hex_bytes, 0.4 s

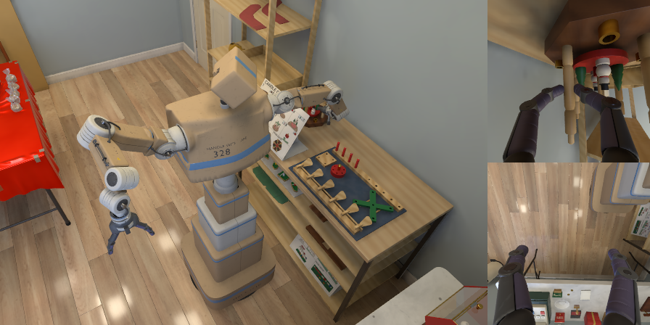R -370 1070 648, 0 100 0, 86 0 51, 126, tips 0 -74 146, 0 74 147. L 522 1308 1742, -1 52 85, -100 0 -1, 13, tips 0 15 146, 0 -14 146. Base. Camera 1417, 1 72 70, 100 -2 0

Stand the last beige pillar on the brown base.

7FE7FA803800800800000800800800800800800821803811800800800FEF800800800800800800800800800
